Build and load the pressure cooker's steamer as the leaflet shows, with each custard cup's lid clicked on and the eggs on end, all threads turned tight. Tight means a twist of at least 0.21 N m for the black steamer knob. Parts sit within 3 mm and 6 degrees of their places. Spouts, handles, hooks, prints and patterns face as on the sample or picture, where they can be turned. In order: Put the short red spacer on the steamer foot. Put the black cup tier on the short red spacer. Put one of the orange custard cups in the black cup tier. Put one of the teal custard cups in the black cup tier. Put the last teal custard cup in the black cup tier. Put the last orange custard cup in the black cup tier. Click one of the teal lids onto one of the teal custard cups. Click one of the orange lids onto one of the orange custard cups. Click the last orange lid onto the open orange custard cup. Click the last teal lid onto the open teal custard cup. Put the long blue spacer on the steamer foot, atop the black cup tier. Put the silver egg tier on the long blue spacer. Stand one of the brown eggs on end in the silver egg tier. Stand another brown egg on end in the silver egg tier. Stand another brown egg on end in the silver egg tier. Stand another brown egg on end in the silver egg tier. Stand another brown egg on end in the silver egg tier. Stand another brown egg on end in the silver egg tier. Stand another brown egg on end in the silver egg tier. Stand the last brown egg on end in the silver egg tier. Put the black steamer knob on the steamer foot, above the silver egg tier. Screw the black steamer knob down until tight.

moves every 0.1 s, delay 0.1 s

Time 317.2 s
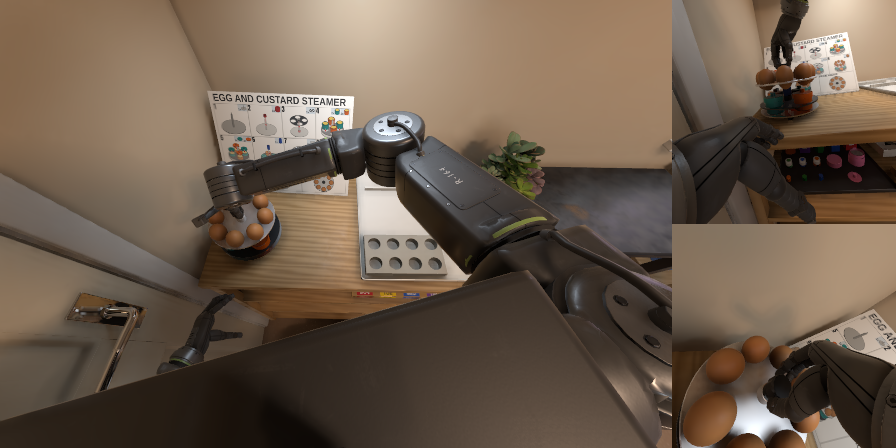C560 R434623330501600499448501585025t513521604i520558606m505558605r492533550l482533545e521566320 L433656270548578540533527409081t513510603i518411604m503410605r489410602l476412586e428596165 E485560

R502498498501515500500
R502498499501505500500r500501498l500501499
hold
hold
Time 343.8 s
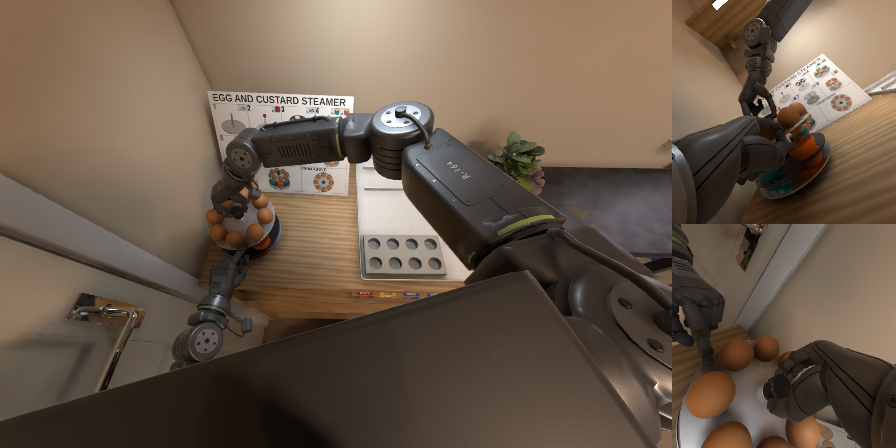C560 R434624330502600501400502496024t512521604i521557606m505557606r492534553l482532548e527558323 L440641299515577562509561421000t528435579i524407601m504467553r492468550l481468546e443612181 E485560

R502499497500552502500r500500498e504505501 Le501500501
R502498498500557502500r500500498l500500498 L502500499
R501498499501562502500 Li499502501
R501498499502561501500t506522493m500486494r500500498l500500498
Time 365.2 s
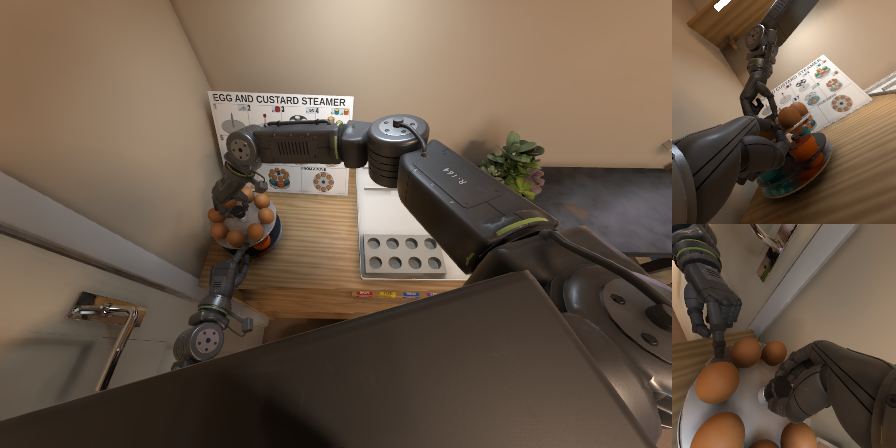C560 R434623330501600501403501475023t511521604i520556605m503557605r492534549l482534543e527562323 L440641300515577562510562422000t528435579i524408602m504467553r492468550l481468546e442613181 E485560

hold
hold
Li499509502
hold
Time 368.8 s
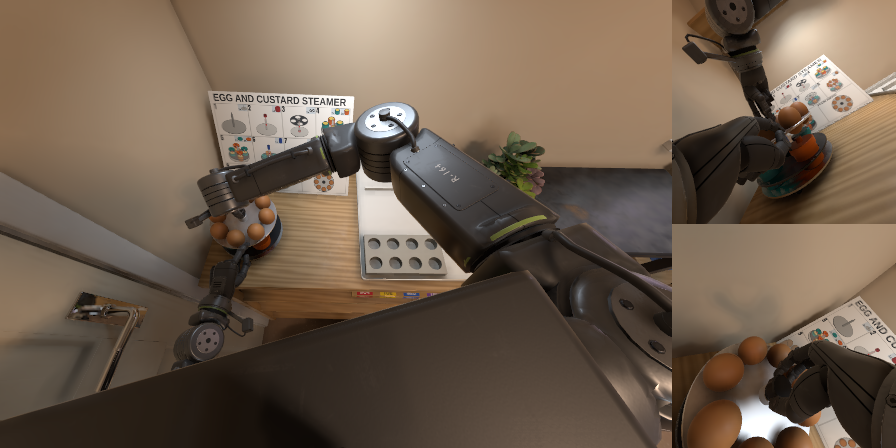C560 R435624330500600500449500586022t511522604i520556605m503558605r492536547l482535543e520561321 L441641299515577562510562422000t528435579i524408602m504467553r492468550l481468546e443613181 E485560

hold
hold
Rt504535483i502477491
hold
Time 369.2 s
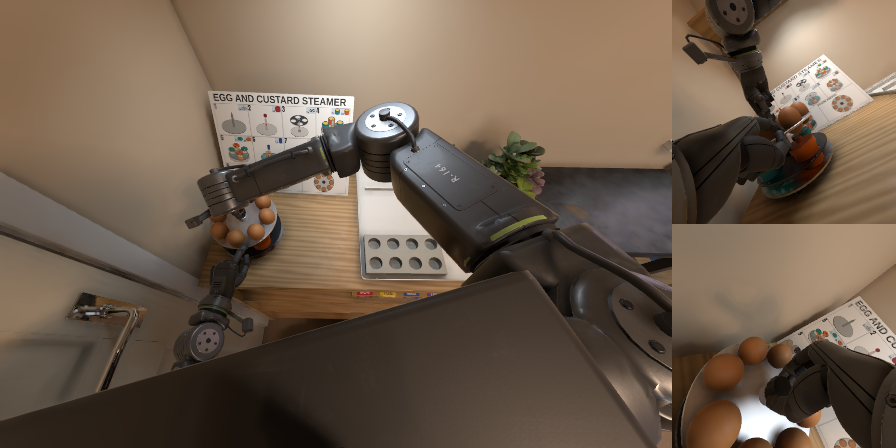C560 R435624330500600500449500586023t515522604i515558605m502556605r492536547l482535543e520561320 L441641299515577562510562422000t528435579i524408602m504467553r492468550l481468546e443612181 E485560

Li499511504
Rt501535483i500476491
hold
Rt499519494i499488496m502490496
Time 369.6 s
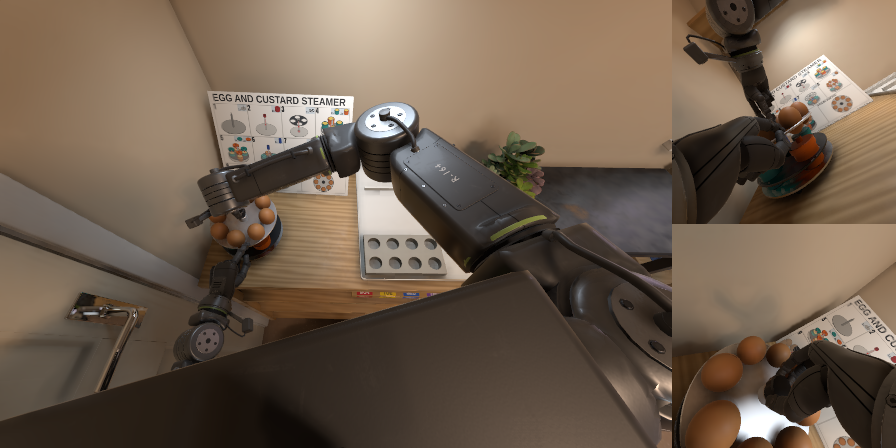C560 R435624330500600500450500587022t515522604i521557605m503556605r492536547l482535543e520561321 L441641299515577562510562422000t528435579i525408602m504467553r492468550l481468546e442612181 E485560

Rt501500500i497499500m499500500
Rt500499500i498501500m499501500 Li497511503
Rt500499500i499502500m499501500
Rt500499500i499502500m500502500
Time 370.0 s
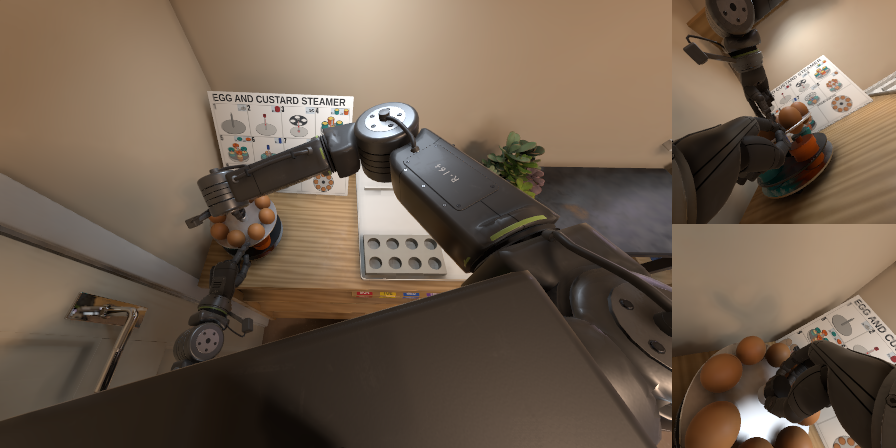C560 R435624330500600500450500587027t515519604i519560606m502558605r492536547l482535543e520561321 L441641299515577562510562422000t528435579i525408602m504467553r492468550l481468546e442612181 E485560

Rt500498500i499503500m500502500
Rt499493500i499506500m501507500r500499503l500500502
Rt498495500i500505500m502505500l500499503
Rt498497500i501502500m502503500r500498505l501498505
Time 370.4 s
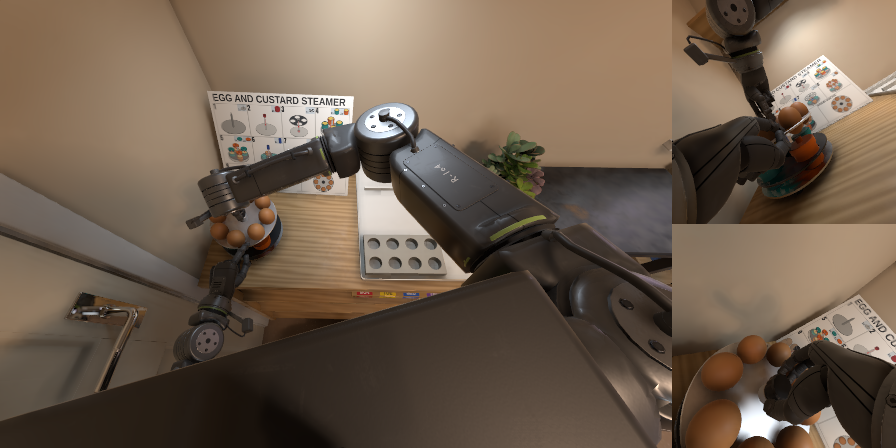C560 R435624330500600500450500587037t515514604i518565606m503564605r492536549l482534544e520561320 L441641299515577562510562422000t528435579i524408602m504467553r492468550l481468546e442612181 E485560

Rt498500500i501499500m502500500r500500503 Li498510502
R501500500500493500500r500501503l500500503
R501499500499479500500i501499500m501500500r500500502l500500501
R501499500499464500500l500500502 Li498511503
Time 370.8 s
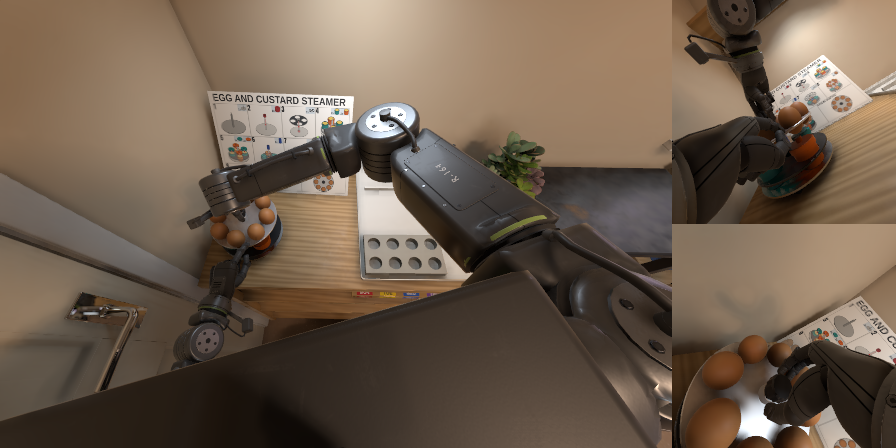C560 R435624330500600500442500582037t513514604i519564606m505564605r492535553l482533549e522561321 L441641299515577562510562422000t528435579i524408601m504467553r492468550l481468546e442612181 E485560

R501498500499452500500 Li498512503
R501498500500446500500r500500501e519487508
R501498500500444500500r500500501 Li498511503
R501498501500445501500
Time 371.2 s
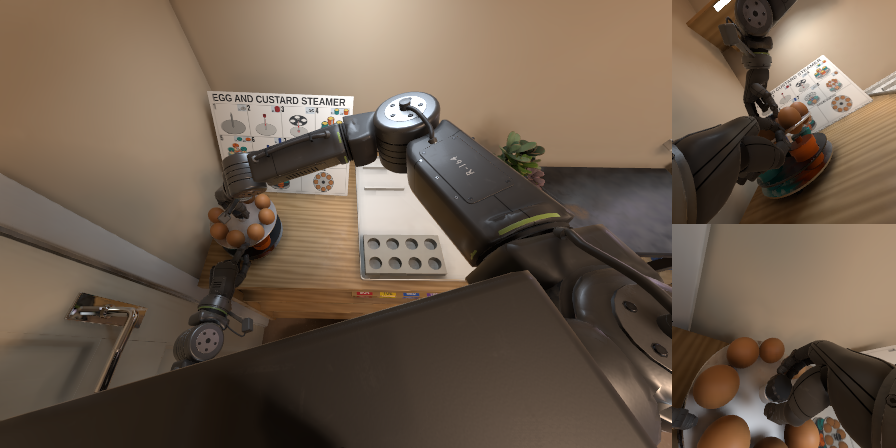C560 R435624330502600500406502534037t513514604i520564606m505564605r492535554l482533550e528557324 L440641299515577562510562422000t528435579i524408601m504467553r492468550l481468546e442612181 E485560

R500498501499446501500r500499501 Li498511504
R499498501499446501500
R499498500499444501500 Li498512504
R499499499499443502500
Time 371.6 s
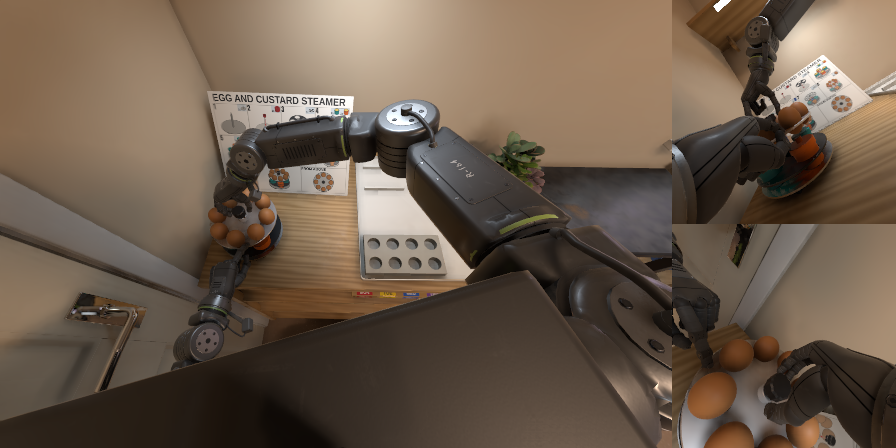C560 R435623331502600501404502470037t513514604i520564606m505564605r492534555l482533550e525564322 L440641299515577562510562422000t528435579i524408602m504467553r492468550l481468546e442612181 E485560

R499499498499446501500
R500499498499455501500
R500499498500471501500
hold
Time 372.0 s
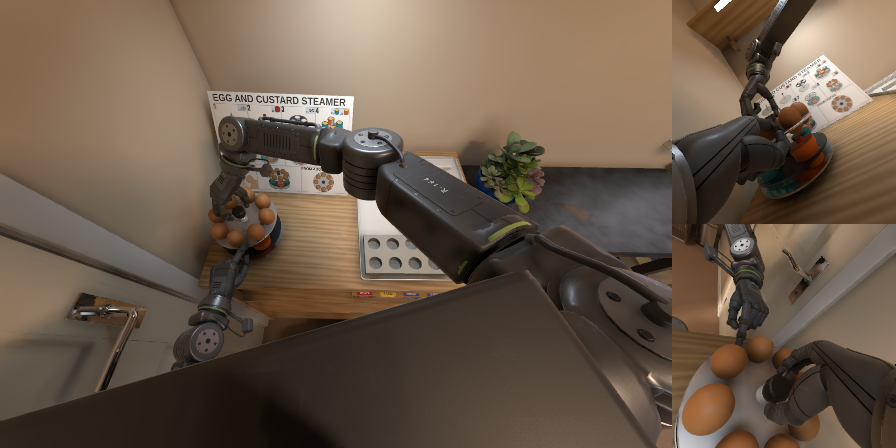C560 R435623330500600500434500425037t513514604i520564606m505564605r492534555l482533550e511567315 L441641299515577562510562422000t528435579i524408602m504467553r492468550l481468546e443612181 E485560

hold
Rt500503500i500495500m500497500
Rt500505500i500494500m500495500
Ri500494500m500495500
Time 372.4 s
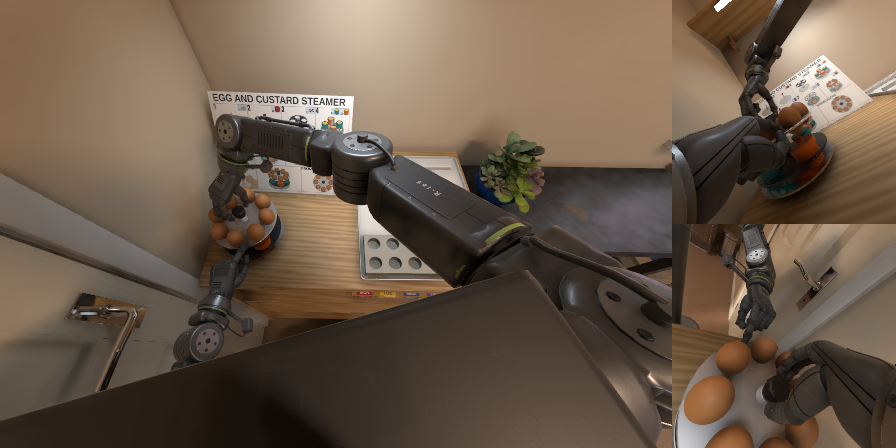C560 R434623330500600500437500422032t513516604i520560606m505561605r492534555l482533550e509567314 L440641299515577562510562422000t528435579i524408602m504467553r492468550l481468546e442612181 E485560

Rt500504500i500493500m500495500 Li498511503
Rt500504500i500499499m500495500
Rt500499500m500495500
Rt500509498i499492498m500496498
Rt502523493i498485496m500490495r500500498l500500498
R502500500500501500500t503528490i498483495m500488494l501500498
R502501500500504500500r500500497
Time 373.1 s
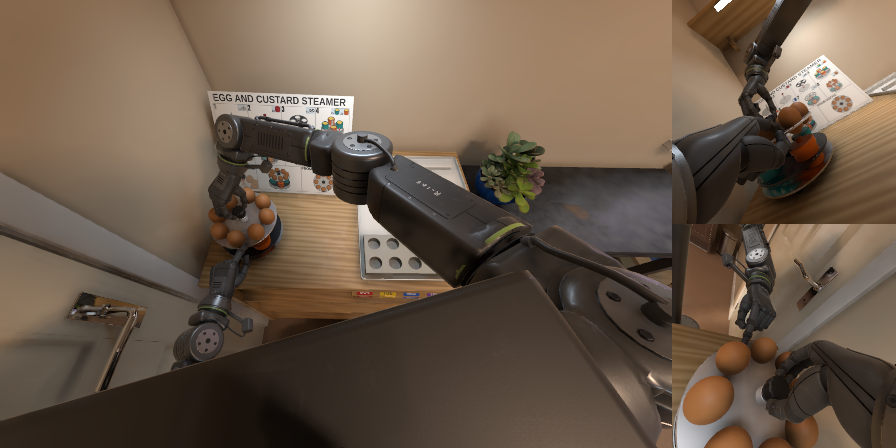C560 R434623330500600500437500422024t513520604i521557605m505556605r492534554l482533549e510567314 L441641299515577562510562422000t528435579i524408602m504467553r492468550l481468546e442612181 E485560

R502502500500509500500i497484495m499488495l501500498
R502502500500519500500t503528490i497483495m499487495r500500498e524501513
R502502500500528500500t504532487i496481494m499485494r500500498l500500498
R501502500500538500500t506535485i496480493m499483493r500500498l500500498
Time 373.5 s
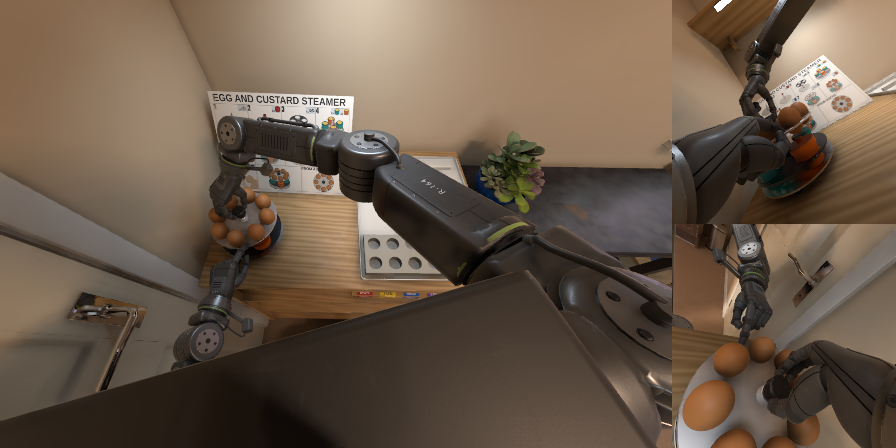C560 R434624330500600500427500432023t510520604i521556605m505556605r492534552l483533547e516567318 L440641299515577562510562422000t528435579i524408602m504467553r492468550l481468546e442612181 E485560

R501502501500544500500t509536483i496479492m499482492r500500498e536488518
R501502501500543501500t511536483r500500498l500500498
R501502501500537501500t513536483r500501498
R501502501500524501500 Li500511502
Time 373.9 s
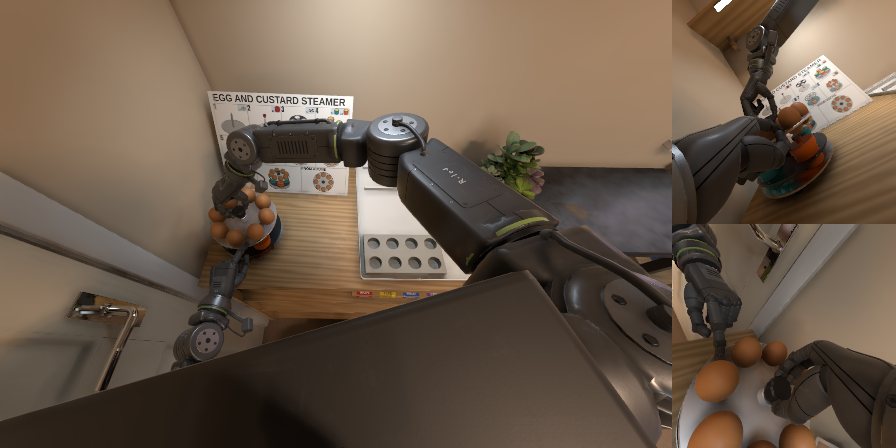C560 R434623330501600500403501474022t506521603i521555605m504556605r492534549l482533544e527562323 L440641300515577562510562422000t528435579i523408602m504467553r492468550l481468546e442613181 E485560

hold
Rt515536482m500482491r499501499l500501499
Li500511503
Rt517537482
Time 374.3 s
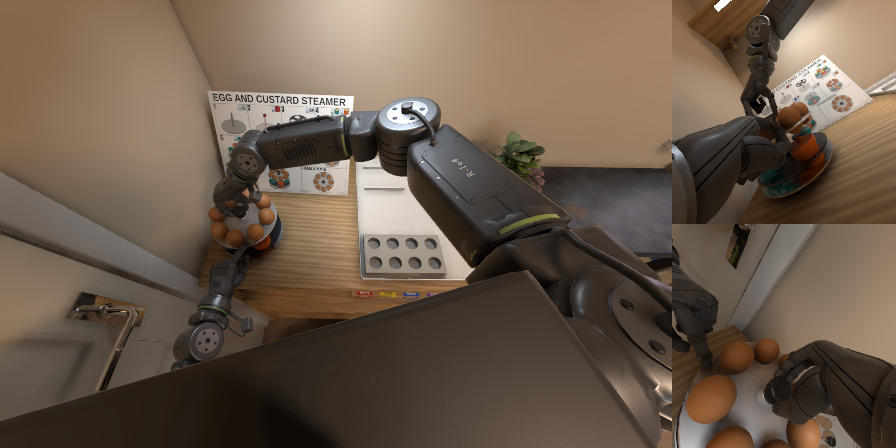C560 R434623330500600500401500488022t506521603i521555605m504556605r492535548l482534543e528561324 L440641299515577562510562422000t528435579i524408601m504467553r492468550l481468546e443613181 E485560

hold
hold
hold
Li500511504
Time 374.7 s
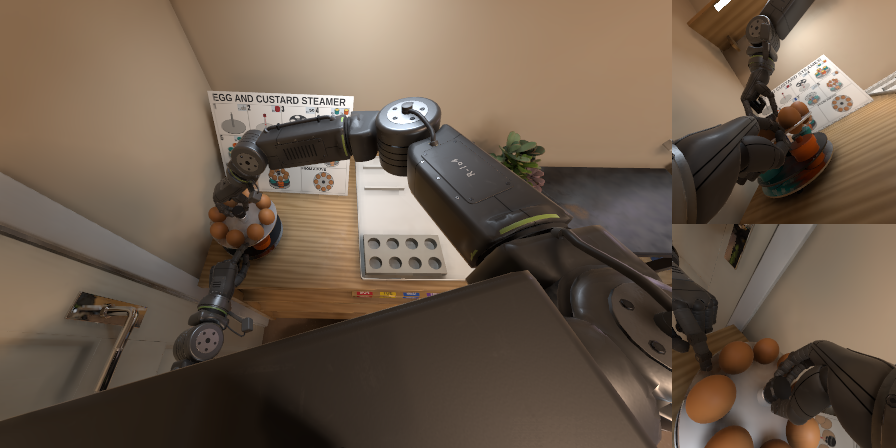C560 R434623330500600500401500488022t507521604i521555605m504556605r491535548l482534543e528561324 L440641299515577562510562422000t528435579i524408601m504467553r492468550l481468546e443613181 E485560

R502502501500505500500t517537482i496479492m500482492r500501499l500501500
R502501500500514500500 Li500512504
R502502500500522500500
R502502499500528500500t517537481i494478491
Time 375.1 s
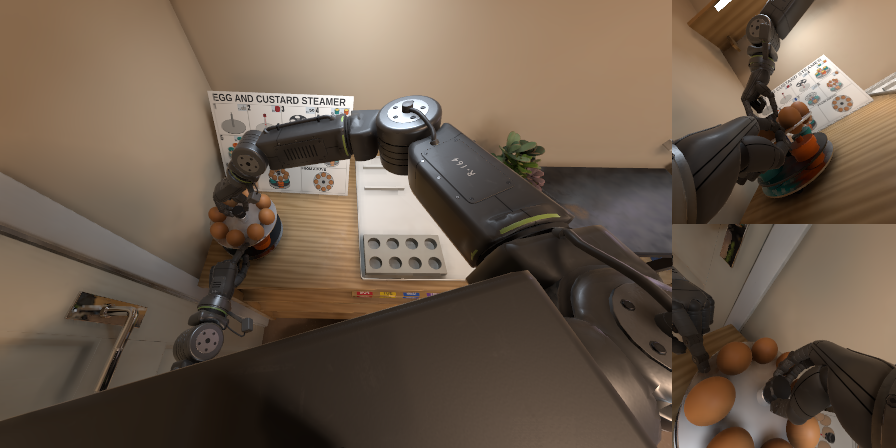C560 R435623330500600500400500497021t508521604i523555605m504556605r491536547l482535543e528558324 L440641299515577562510562422000t528435579i525408602m504467553r492468550l481468546e443612181 E485560

R502501499500526500500 Li499512503
R501501499500517500500
hold
Li499511503
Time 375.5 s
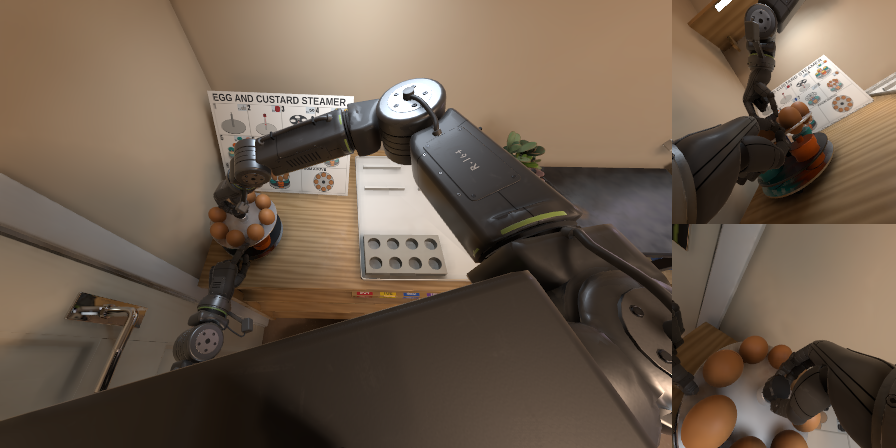C560 R435623330500600500403500522022t508521603i519556606m504555604r491536547l482535543e528554324 L440641299515577563510562422000t528435579i525408602m504467553r492468550l481468546e443612181 E485560

R501501499500502500500
hold
hold
hold
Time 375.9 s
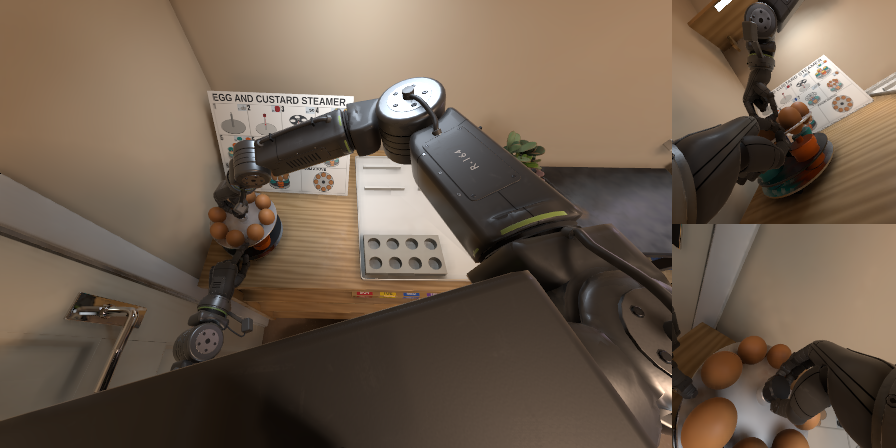C560 R435623330500600500403500523022t508521603i519556606m504555604r491536547l482535543e528554324 L440640299515577563510562422000t528435579i524408602m504467553r492468550l481468546e443612181 E485560

hold
hold
hold
hold
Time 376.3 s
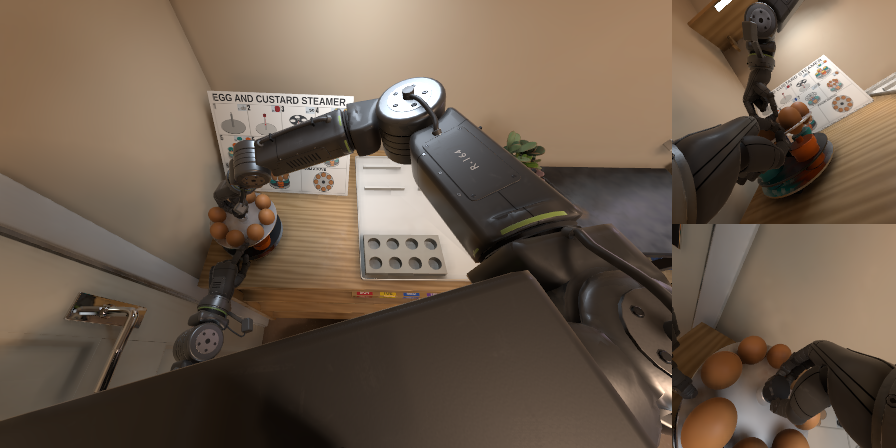C560 R435623330500600500403500523022t509521604i519557606m504555604r491536547l482535543e528554324 L440640299515577563510562422000t528435579i524408602m504467553r492468550l481468546e442612181 E485560

R502501498500511500500
R502501498501521500500 Li499510504
R502501498501528500500e494500498
R501501498501528500500
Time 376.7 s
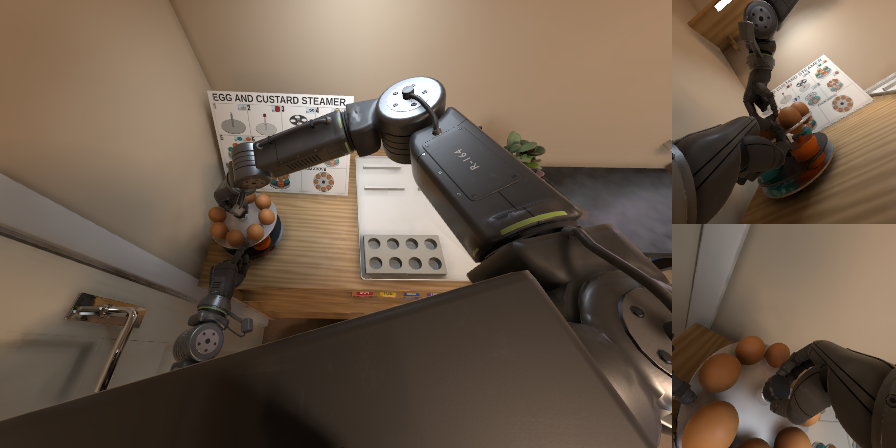C560 R435624330500600500407500536022t508521603i519557606m504555604r491536547l482535543e527554324 L440641299515577563510562422000t528435579i524408602m504467553r492468550l481468546e443612180 E485560

R501501499500521500500 Li499512503
Li499513503
Li499512503
Li499510503
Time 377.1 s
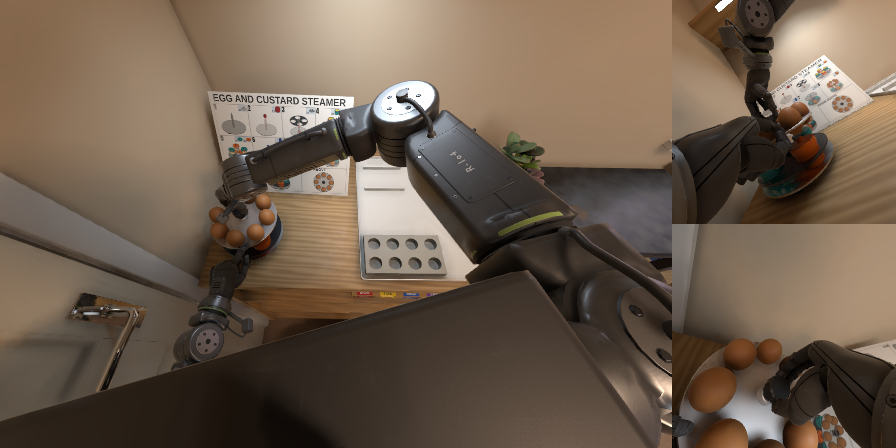C560 R435624330500600500416500555022t507521603i519557606m504555605r491536547l482535543e526555323 L440641299515576563510562422000t528435579i524408602m504467553r492468550l481468546e442612181 E485560

hold
hold
Li500510502
hold
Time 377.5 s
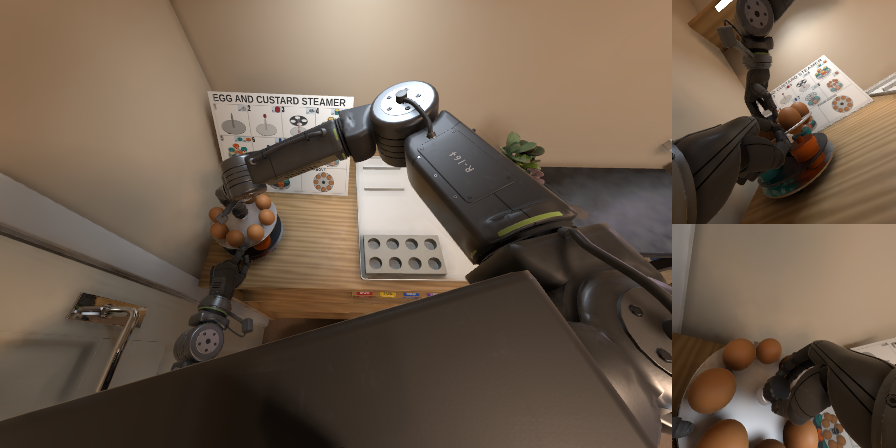C560 R435624330500600500416500555022t507521603i519557606m504555605r491536547l482535543e526555323 L440641299515577563510562422000t528435579i523408602m504467553r492468550l481468546e442612181 E485560

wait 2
Rt517536483m500485493 Li500511503
Rt510518495i499488497m500492497
Rt500499500i500501500m500499500
Rm500501500
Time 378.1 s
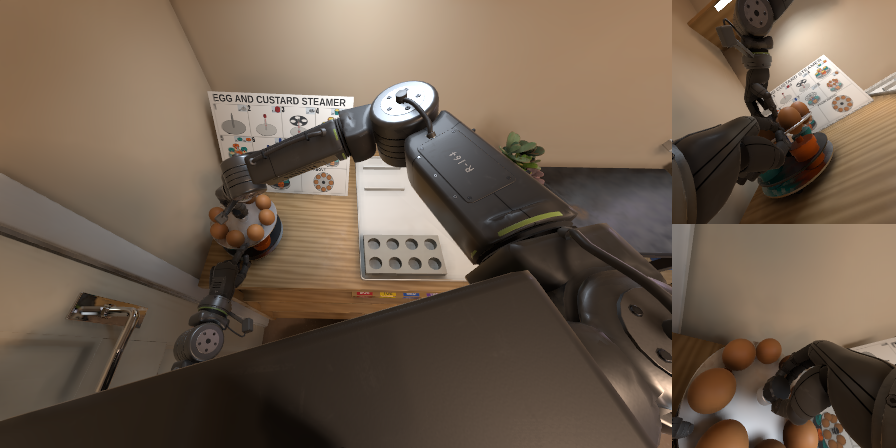C560 R435624330500600500417500555025t506520603i519558606m504556605r491536547l482535543e526555323 L440641299515577562510562422000t528435579i524408602m504467553r492468550l481468546e442612181 E485560

Rt501499500i499502500m500501500
Rt501498500i499502500m500502500
Rt501497500i499503500m500503500 Li500512504
Rt504493500i500506499m500508500r500500501l500500502
Rt505495501i501504499m501507500r500498505l500499503 Li500511504
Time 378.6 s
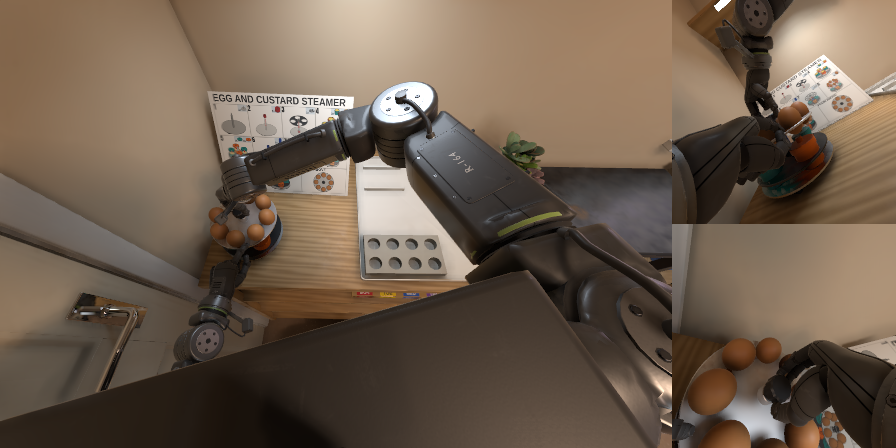C560 R435624330501600500417501556033t507516603i518562606m504561605r491536547l482535543e526555323 L440641299515577562510562422000t528435579i525408602m504467553r492468550l481468546e442612181 E485560

Rt504498501m501503500r500499504l501497504
Rt503501501i501500500r500498504l501499504 Li499511503
Rr500498503l500500503 Li499510503
Rr500499503l500500502
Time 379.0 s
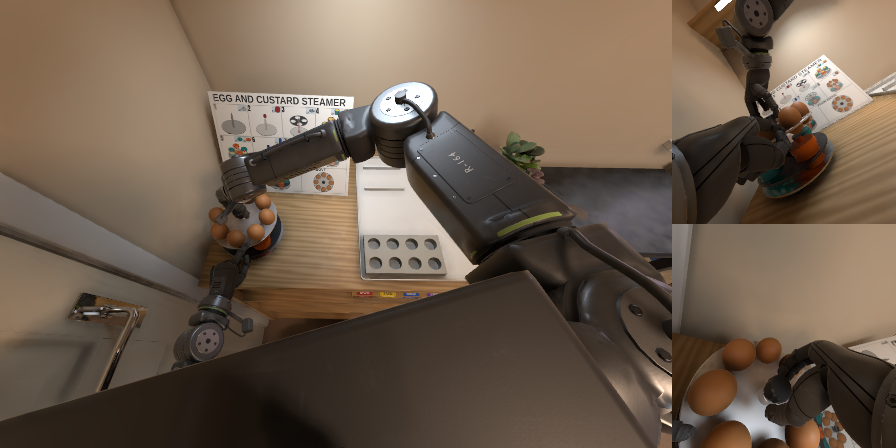C560 R435624330501600500417501556038t512514604i519564605m505564605r492534552l482533548e526555323 L440641299515577562510562422000t528435579i525408602m504467553r492468550l481468546e442612181 E485560

hold
hold
Rr500501501l500500501 Li498510503
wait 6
Li499510502
hold
R501496499t500495500i500504500m500505500 L501500499
R501488499t500490500i500510500m500510500 L502494498i499511503
